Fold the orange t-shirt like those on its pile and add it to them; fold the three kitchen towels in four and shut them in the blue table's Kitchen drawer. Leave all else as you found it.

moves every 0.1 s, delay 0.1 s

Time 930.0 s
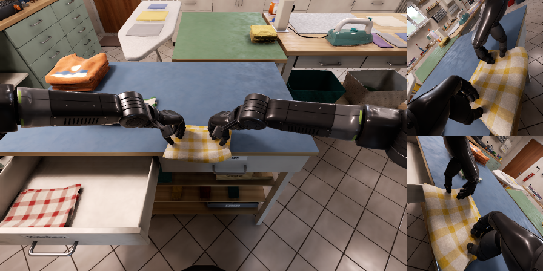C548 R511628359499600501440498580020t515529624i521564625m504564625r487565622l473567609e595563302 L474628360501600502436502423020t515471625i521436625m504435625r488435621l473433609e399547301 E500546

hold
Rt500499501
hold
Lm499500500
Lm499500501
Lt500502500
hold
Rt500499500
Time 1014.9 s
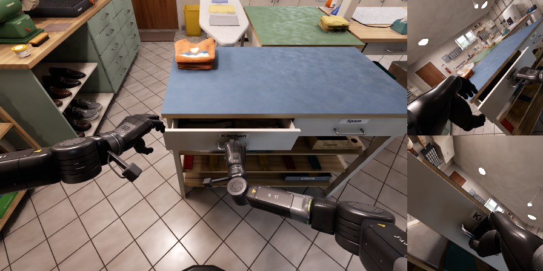C548 R524658376501567574500426567000t515538624i521550624m505551624r487552622l473552609e583611283 L464607341521588542460547421050t515486624i521421625m504421625r488420622l472419609e372565271 E500546

R501498524i500497499
R501498521
R502498518r501496498e490495510
R502498515e492495509
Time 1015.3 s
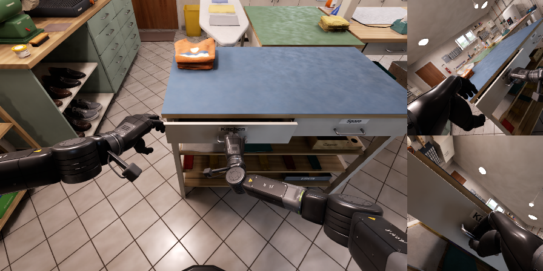C548 R524658384501567574500426567000t515538624i521551624m505551624r487552622l473552609e578610287 L464607341521588542460547421050t515486624i521421625m504421625r488420622l472419609e372565271 E500546

R502498512
R501498509
hold
hold
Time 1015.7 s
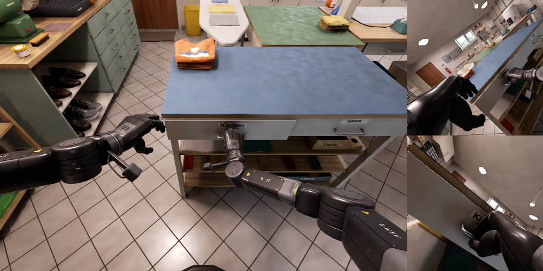C548 R524658389501567574500426567000t515538624i521551624m505551624r487552622l473552609e576609289 L464607341521588542460547421050t515486624i521421625m504421625r488420622l472419609e372565271 E500546

Rl500498499
hold
R502498500
R502498503
R502498505
R502498507
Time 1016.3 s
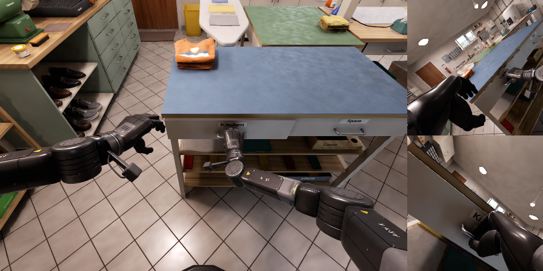C548 R524658389501567574500426567000t515538624i521550624m505551624r488552621l473551609e575609289 L464607341521588542460547421050t515486624i521421625m504421625r488420622l472419609e372565271 E500546

R502498507i499498499
R502498507
R502498506
R502498505
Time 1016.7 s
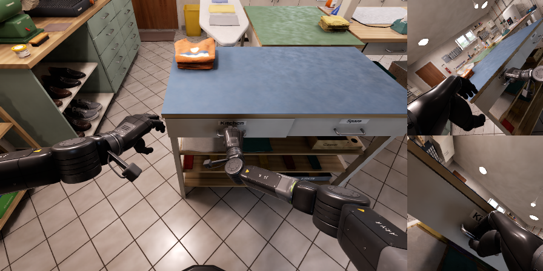C548 R524658392501567574500426567000t515538624i521551624m505551624r488552621l472551609e573608290 L464607341521588542460547421050t515486624i521421625m504421625r488420622l472419609e372565271 E500546

R502498504r501495497
R502498503
R502498502
Rr500496498
